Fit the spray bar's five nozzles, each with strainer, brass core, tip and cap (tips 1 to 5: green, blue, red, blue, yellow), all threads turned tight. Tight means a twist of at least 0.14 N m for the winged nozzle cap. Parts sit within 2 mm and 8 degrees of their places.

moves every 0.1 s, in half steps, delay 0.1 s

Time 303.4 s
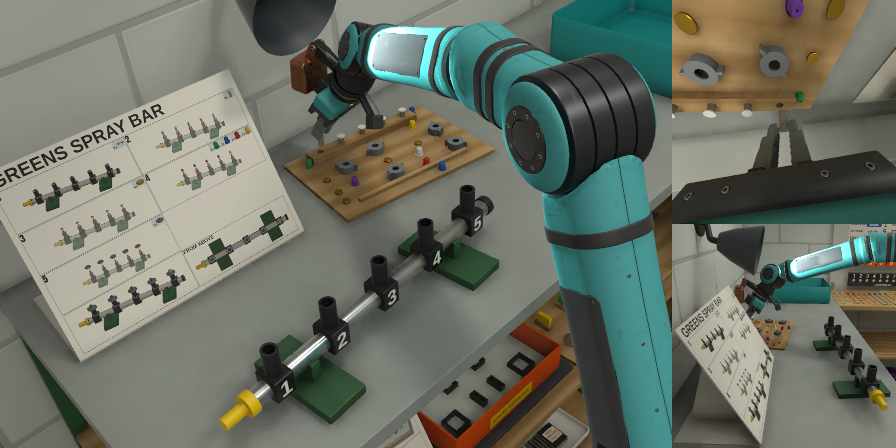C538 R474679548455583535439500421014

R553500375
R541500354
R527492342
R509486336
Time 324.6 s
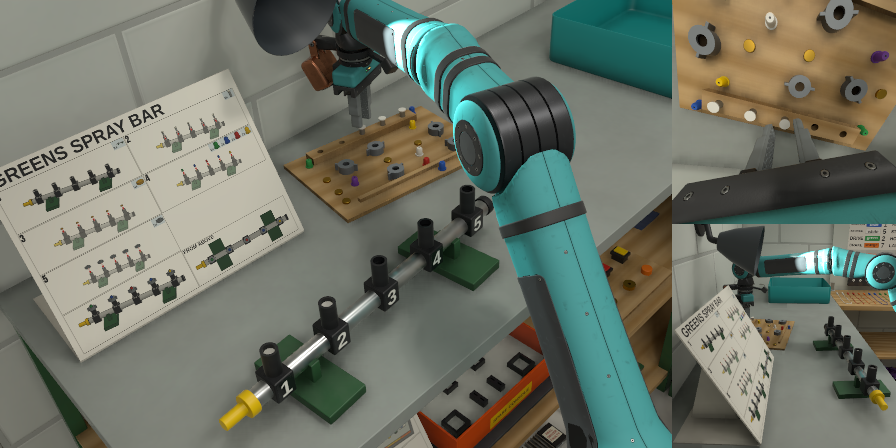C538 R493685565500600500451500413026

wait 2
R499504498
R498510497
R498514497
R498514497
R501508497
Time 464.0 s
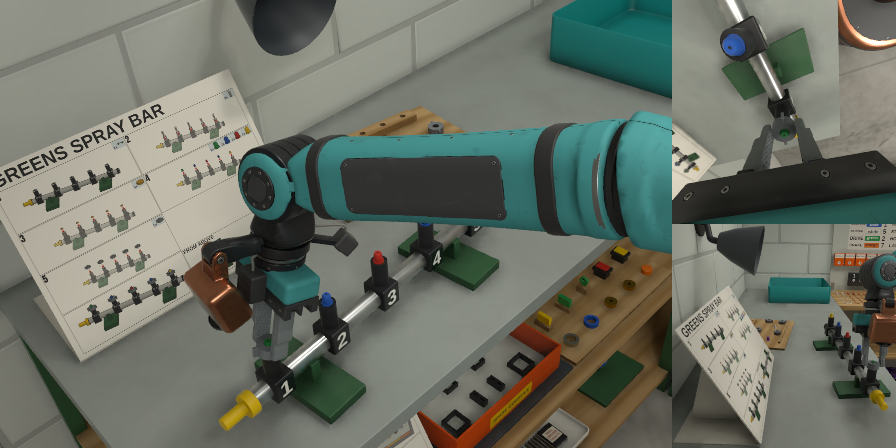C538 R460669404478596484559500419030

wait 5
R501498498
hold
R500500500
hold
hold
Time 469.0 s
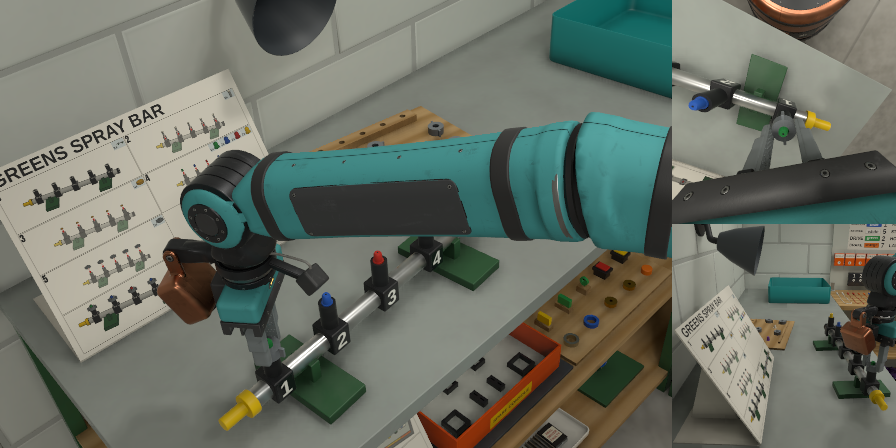C538 R460670404500600500471500404030

R504498498500642500500
R503498497500644500500
R503498497500644500500
R502498496500644500500
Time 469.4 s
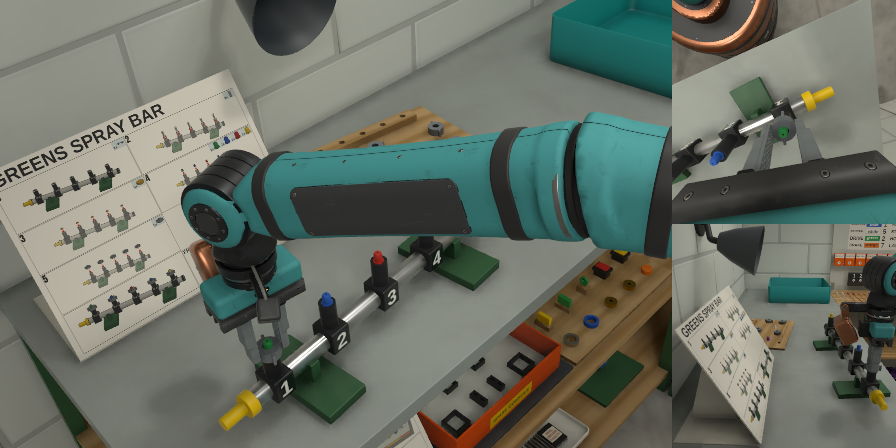C538 R460670404500600500412500453030

R501498498500642500500
R502498498500642500500
R502498498500642500500
R501498497500636500500
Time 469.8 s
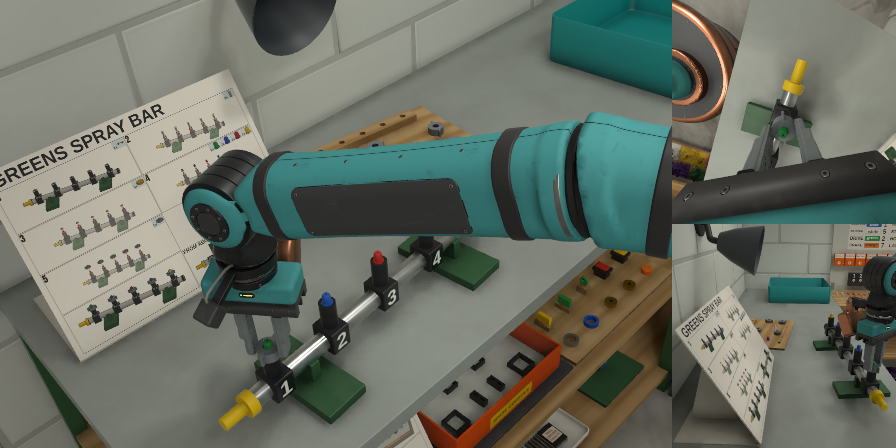C538 R460670404500600500404500529030

R501498497500600500500
hold
hold
hold
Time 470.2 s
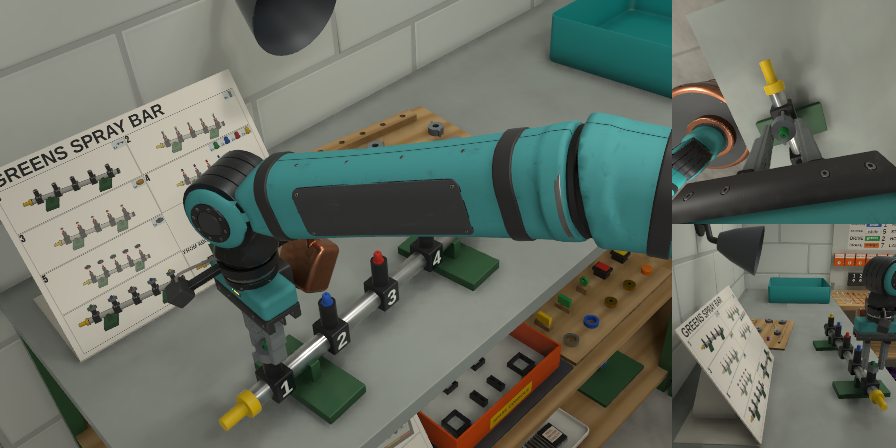C538 R460671404500600500438500579030

R500498497500502500500
hold
hold
R501498498500500500500
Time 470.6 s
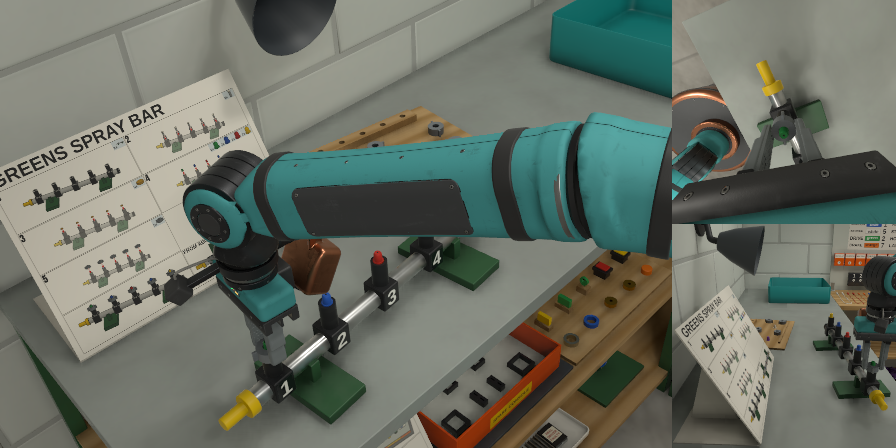C538 R460671404500600500441500581030

hold
hold
hold
R501498498500500500500
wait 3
R501498498500500500520
hold
hold
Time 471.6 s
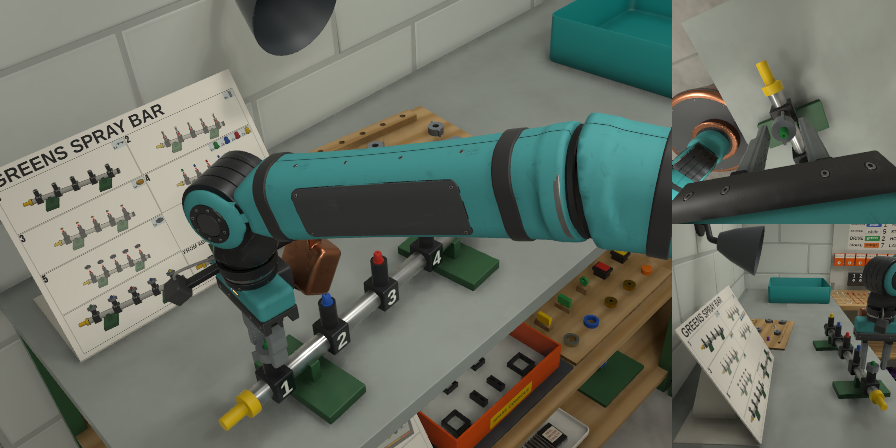C538 R460671404500600500441500581050

hold
hold
R503498500500474500500
R501498498500434500500
R501498498500398500500
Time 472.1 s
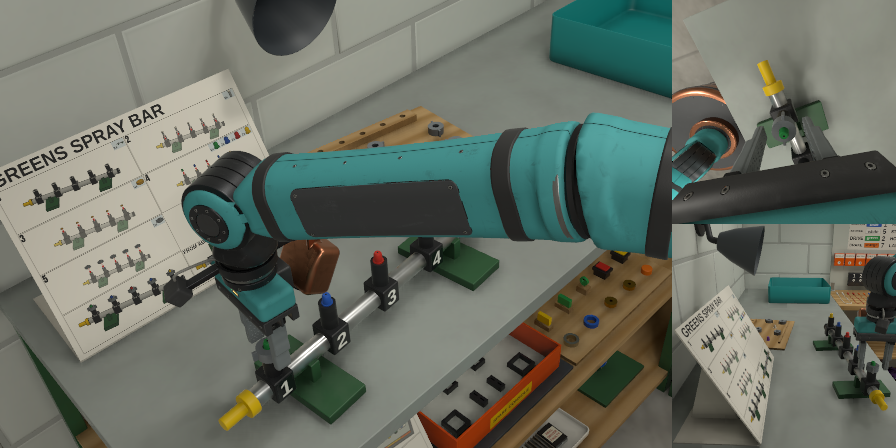C538 R460671404500600500436500577050

R500496497500376500500
R502496499500364500500
R502496499500360500500
R502498499498358501500
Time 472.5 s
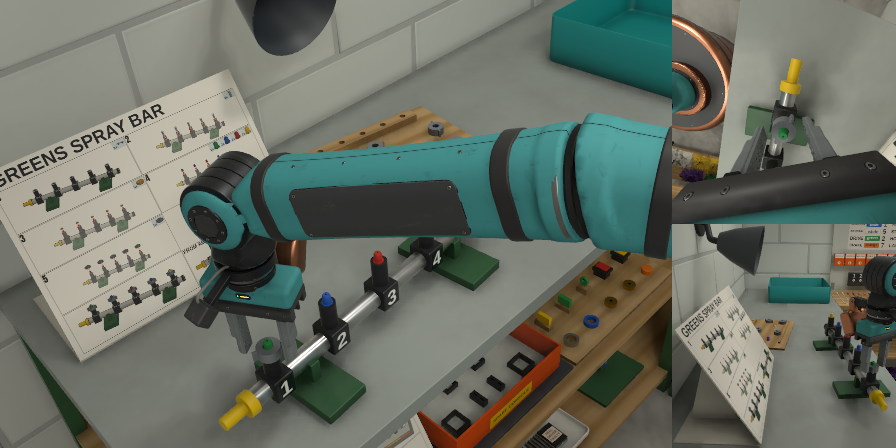C538 R460670404501600500402501521050

R502498500498358500500
R502498500500358502500
R502498499499358502500
R501498498499358502500
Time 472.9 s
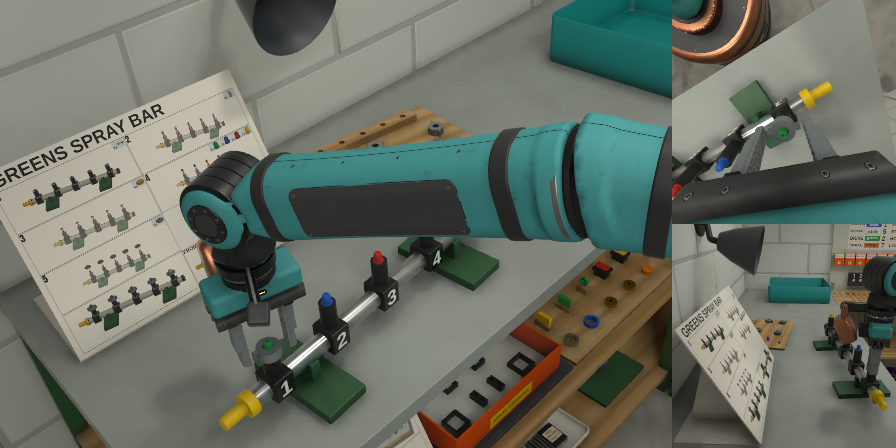C538 R460671404501600500416500446050

R501498498500358500500
R502498499500356500500
R502496499500356500500
R502496499500356500500
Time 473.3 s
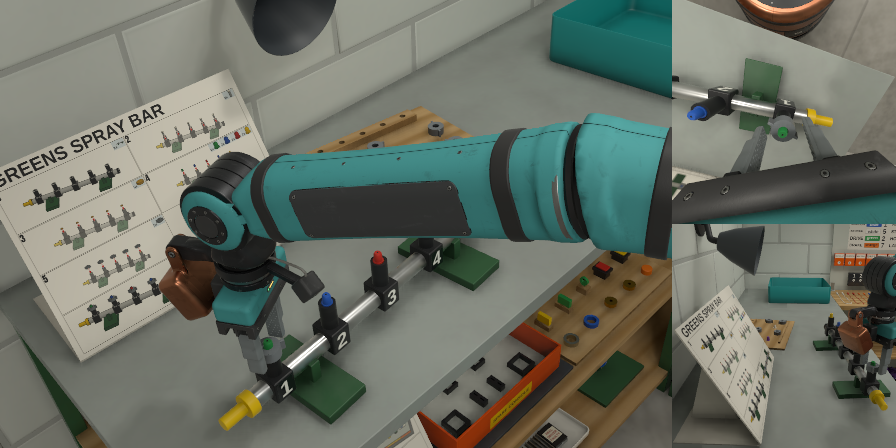C538 R459671404500600500479500402050

R502498500500358500500
R502498500500378500500
R502498499500418500500
hold
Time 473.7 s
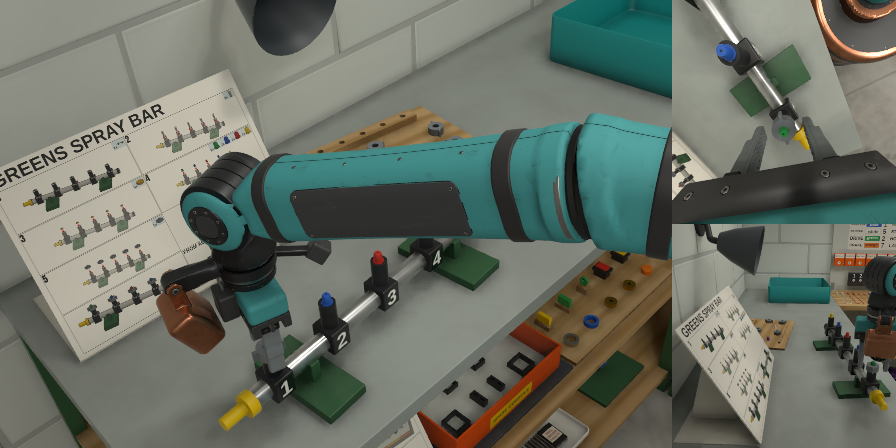C538 R459671404500600501550501413050

hold
R503498500499496502460
R503498500499500502460
R503498500500500500460
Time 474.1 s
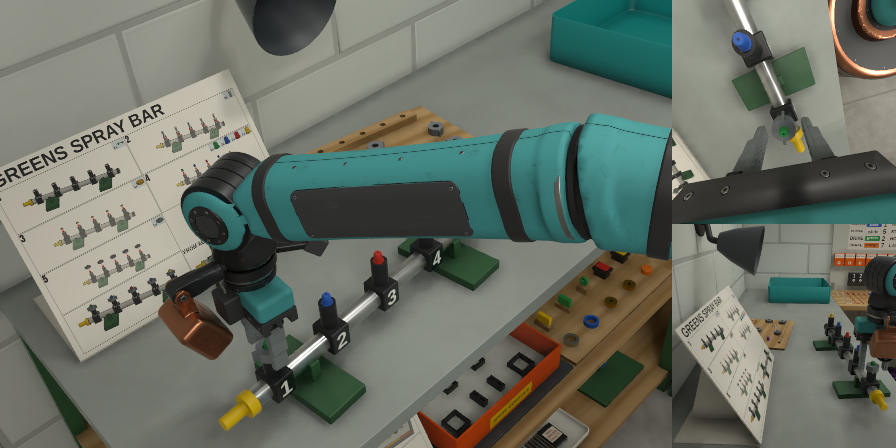C538 R460671404500600500560500420036

R501498498500500500490
R501498498500500500490
R501498498500500500490
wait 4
R501498498500544500500
R501498498498586499500
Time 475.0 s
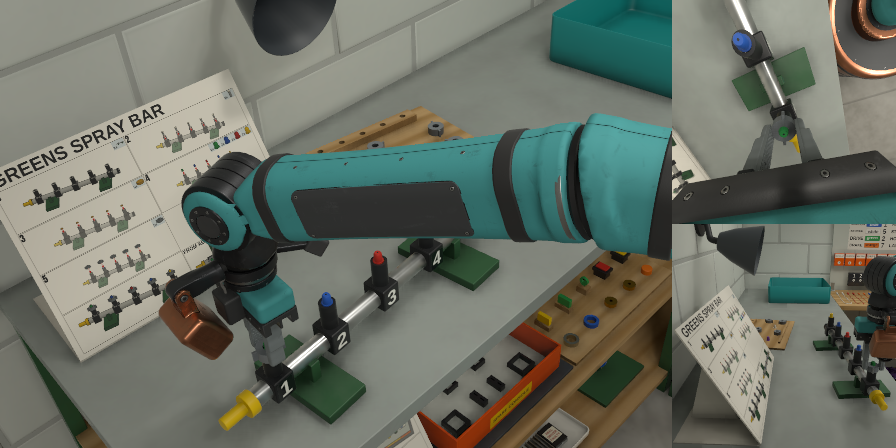C538 R460671404500600501560501420030

R501498498498620499500
R503498499497632501500
R502498499499636502500
R502498498500638502500
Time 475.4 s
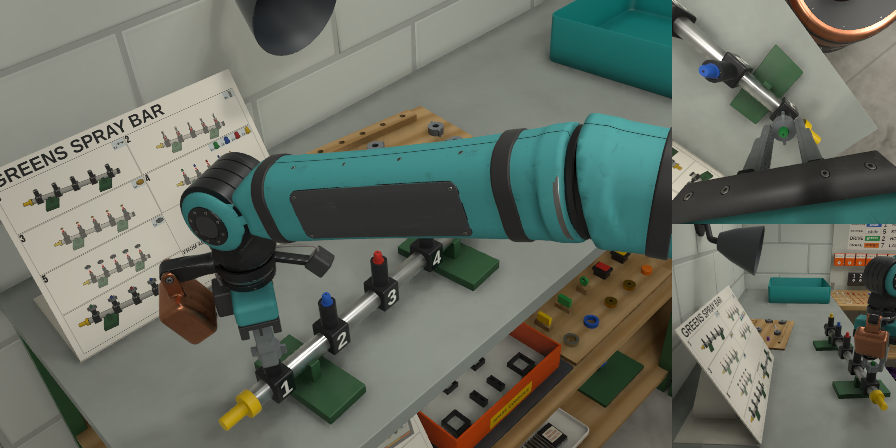C538 R460671404500600501511501401030

R502498498500640500500
R501498498500640500500
R501498497500640500500
R500498497500640500500
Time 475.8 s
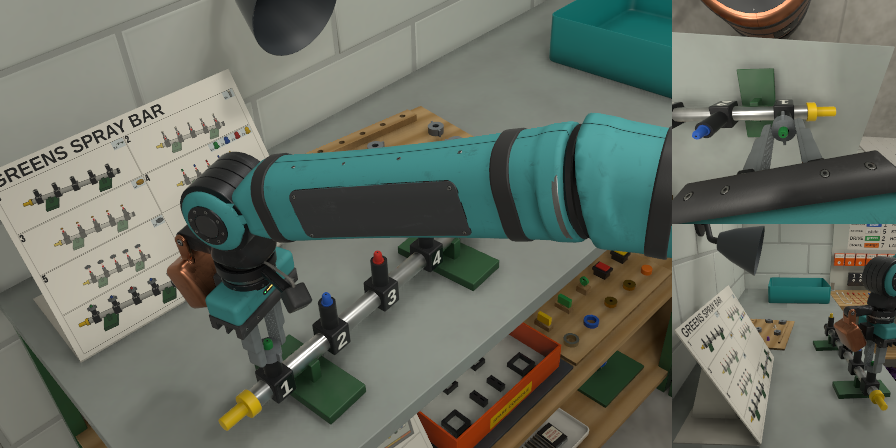C538 R460671404501600500439501421030

R501498496500640500500
R502498497500640500500
R501498496500638500500
R501498496500636500500
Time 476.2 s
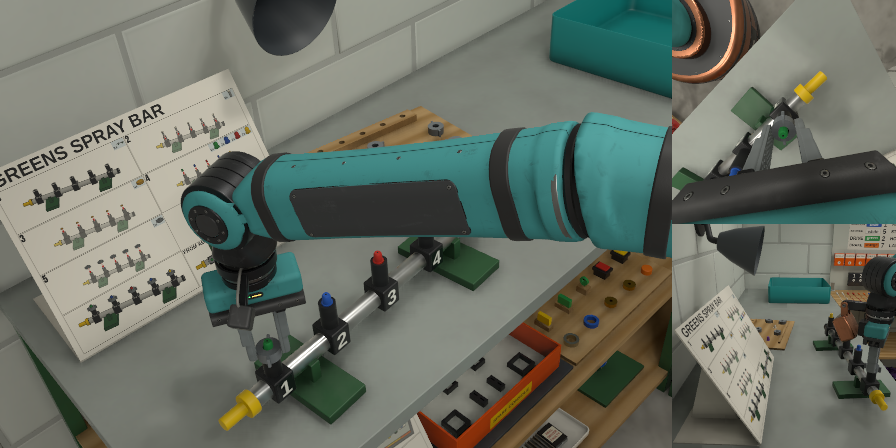C538 R460671404501600500401501486030

R500498496500624500500
R499498496500608500500
R498498496500586500500
R498498497500568500500
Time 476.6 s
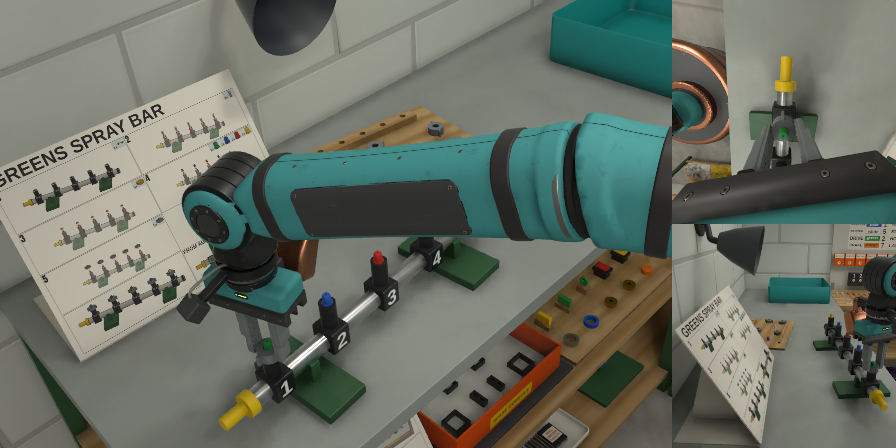C538 R460671404501600500415501553030

R499498496500552500500
R499498496500538500500
R498498496500524500500
hold
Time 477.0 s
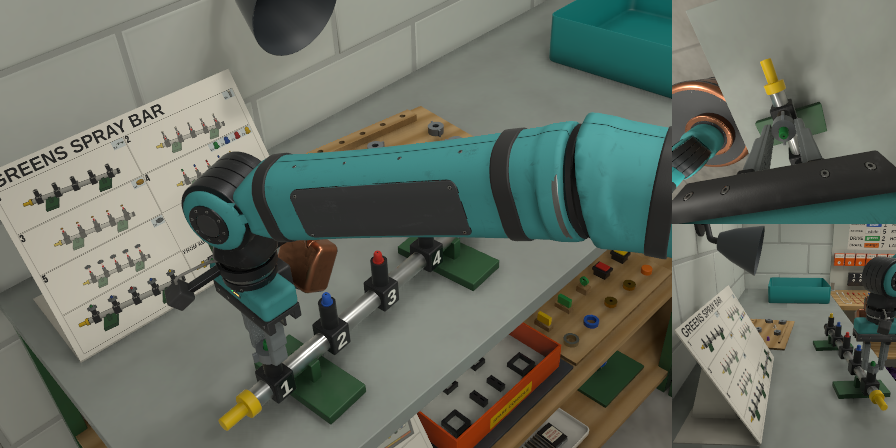C538 R460671404501600500436501577030

hold
hold
hold
R501498498500500500500
hold
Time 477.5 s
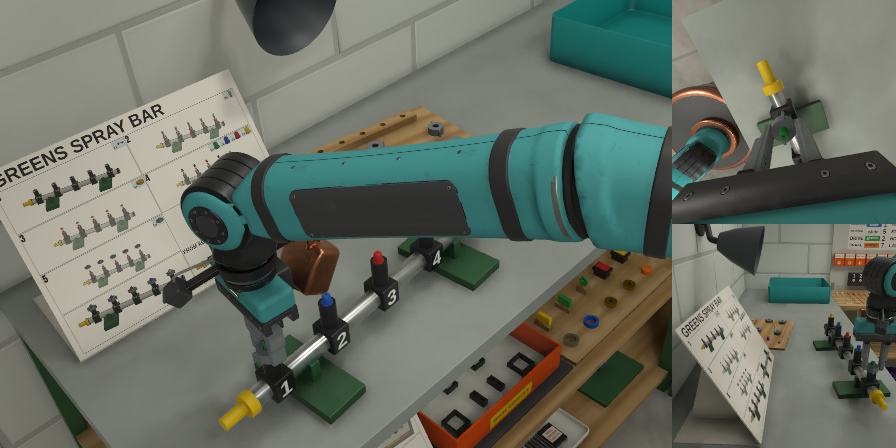C538 R460671404501600500440501580030

hold
hold
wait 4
R501498498502500501515
hold
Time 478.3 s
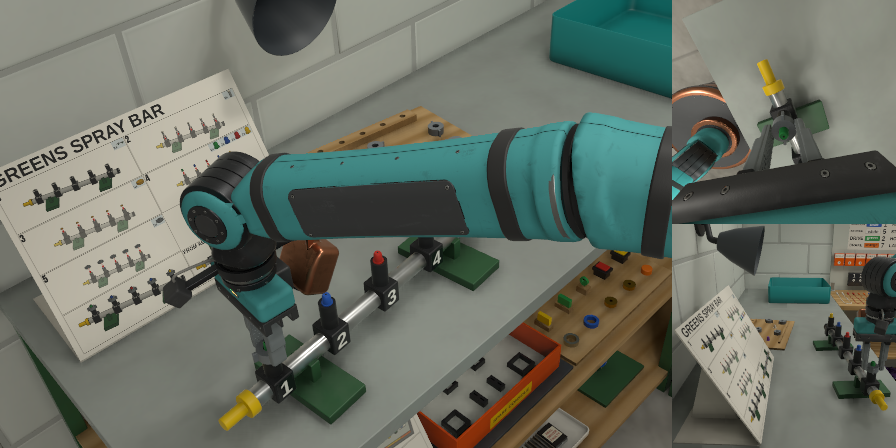C538 R460671404502600500440501580030

hold
hold
R503498500500500500500
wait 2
R500476500499502502500
R502456504
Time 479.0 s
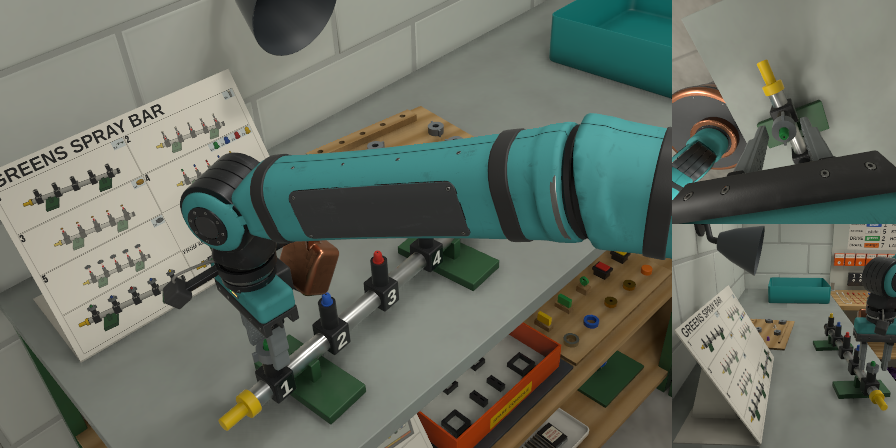C538 R460671404501600500440501580045

R509440524500498503500
R521438553500490503505
R535450591500480500500
R547466622500472500500
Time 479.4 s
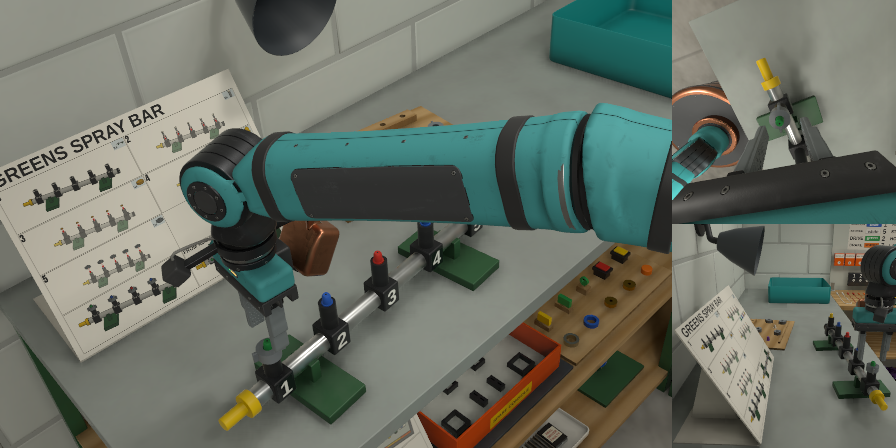C538 R461664407500600500439500579046

R556484644500462500500
R561496655500454500500
R563506659500444500500
R563512661501434501500
